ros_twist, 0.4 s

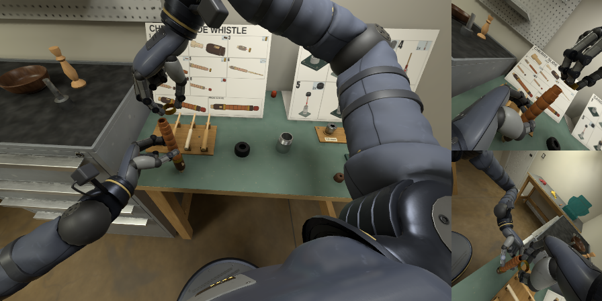R 443 -64 1099, -1 -3 -100, 12 99 -3, 20, tips 15 30 124, 23 65 125, 6 65 125, -10 43 56, -22 41 51. L 440 -38 977, 12 -96 -25, -99 -12 -1, 20, tips 15 -30 124, 24 -65 125, 6 -65 126, -10 -43 56, -22 -42 51. Base. Camera 118 -33 1336, 55 -28 -79, -45 -89 0

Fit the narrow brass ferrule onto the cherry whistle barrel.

right_twist: {linear: {x: -0.009, y: 0.048, z: -0.017}, angular: {x: 0.00, y: 0.02, z: 0.15}}
right_gripper: {position: 0.005}
right_thumb: {thumb_x: 0.000, thumb_y: 0.000, thumb_z: 0.000}
right_index: {index_x: 0.000, index_y: 0.000, index_z: 0.000}
right_middle: {middle_x: 0.000, middle_y: 0.000, middle_z: 0.000}
right_ring: {ring_x: 0.000, ring_y: 0.000, ring_z: 0.000}
right_little: {little_x: 0.000, little_y: 0.000, little_z: 0.000}
left_twist: {linear: {x: 0.000, y: 0.000, z: 0.000}, angular: {x: 0.00, y: 0.00, z: 0.00}}
left_gripper: {position: 0.005}
left_thumb: {thumb_x: 0.000, thumb_y: 0.000, thumb_z: 0.000}
left_index: {index_x: 0.000, index_y: 0.000, index_z: 0.000}
left_middle: {middle_x: 0.000, middle_y: 0.000, middle_z: 0.000}
left_ring: {ring_x: 0.000, ring_y: 0.000, ring_z: 0.000}
left_little: {little_x: 0.000, little_y: 0.000, little_z: 0.000}
cmd_vel: {linear: {x: 0.000, y: 0.000}, angular: {z: 0.000}}
